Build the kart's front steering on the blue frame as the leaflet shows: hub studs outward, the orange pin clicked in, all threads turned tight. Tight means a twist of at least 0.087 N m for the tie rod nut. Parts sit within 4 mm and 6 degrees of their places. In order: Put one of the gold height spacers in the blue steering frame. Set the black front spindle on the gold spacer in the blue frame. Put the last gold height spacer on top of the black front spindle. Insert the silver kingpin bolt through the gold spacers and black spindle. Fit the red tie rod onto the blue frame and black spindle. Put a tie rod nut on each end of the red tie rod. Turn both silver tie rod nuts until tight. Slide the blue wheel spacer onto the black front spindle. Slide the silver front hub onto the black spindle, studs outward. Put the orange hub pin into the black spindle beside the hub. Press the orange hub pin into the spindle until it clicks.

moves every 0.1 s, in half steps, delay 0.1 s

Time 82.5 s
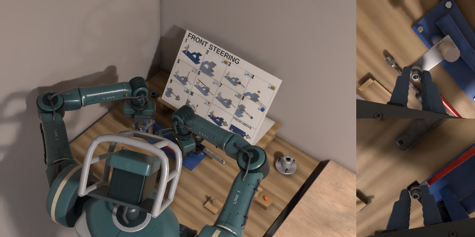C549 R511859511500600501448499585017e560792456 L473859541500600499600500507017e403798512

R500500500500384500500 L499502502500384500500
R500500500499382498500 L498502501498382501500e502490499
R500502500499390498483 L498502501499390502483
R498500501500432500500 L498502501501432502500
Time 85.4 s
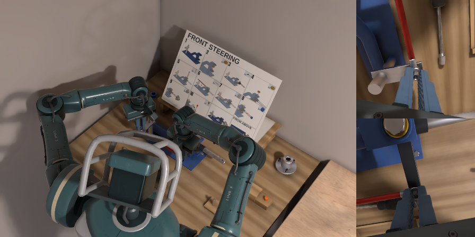C549 R511859511500600502573501431009e554779454 L472859541501600499406500467009e402801512

R498500501498616501500 L499504498498618501500
R498502501500618500500 L499504498498618501500
R500502500499618498500 L499504498498618499500
R500500500499610498510 L499504498499612498510e500498500
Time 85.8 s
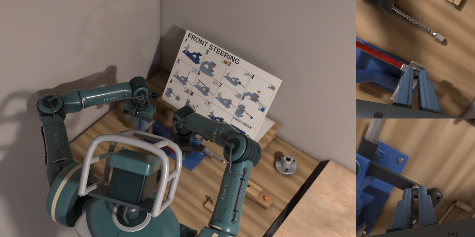C549 R511859511500600501494501400009e550775454 L472859541500600499414500551009e403802512

R500500500500568500508 L499504498500570500508
R500502500500524500500 L498504499498526501500
L499504502
hold
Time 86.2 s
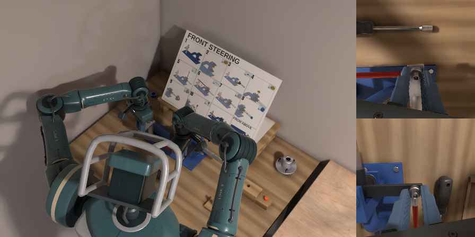C549 R511859511500600501454501411017e546772453 L472859541500600499442501582017e402801512

hold
hold
R500500500500452500500 L500504500500450500500
R500500500500404500500 L501504502500402500500
R501500502500384500500 L500504500501384502500
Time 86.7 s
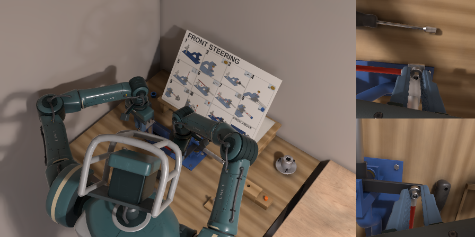C549 R511859511500600501477501403017e547773453 L472859541501600499424501565017e403801512

R500500500499384498500 L498504501501382502500
R498500501499384498500 L498504499500382500500
R498500501498384501500 L498504499498382501500e498494499
R501500502498384501500 L499504498498382501500
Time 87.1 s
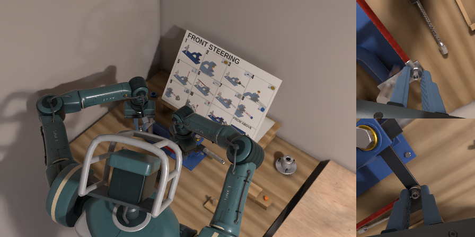C549 R511859511501600501560500420017e552778454 L472859541501600499401500484017e402802512

R500502500500384500500 L502504499500382500500
R500500500500382500500e513516500 L500504500500382500500
R500500500500382500500 L500504500500382500500
R500500500500382500500 L500502500499382502500e502492499
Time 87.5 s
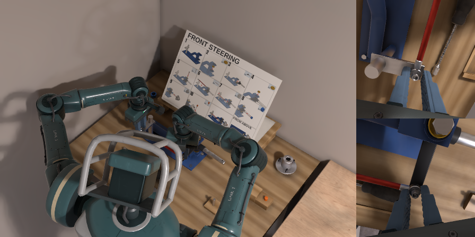C549 R511859511501600501600499494017e556783455 L472859541501600499448500414018e402801512

R498502501500382500500 L498502501499382502500
R501500502500384500500 L498502501500384500500
R500500500498382501500 L498502501500382500497
R500500500498384501500e505514503 L500502500501382502500e502492499
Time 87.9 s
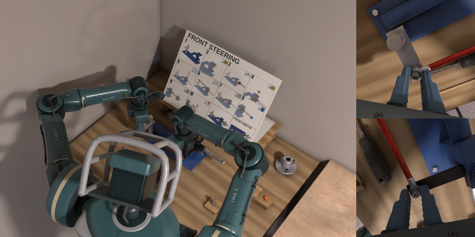C549 R511859511501600501569499572017e559787455 L472859541501600499532499405017e403800512

R498500501500382500500 L501502498501382502500
R500500500500384500500 L502502499500384500500
R500500500500382500500 L500502500500382500500
R501500502500382500500 L500502500500382500500e502492499
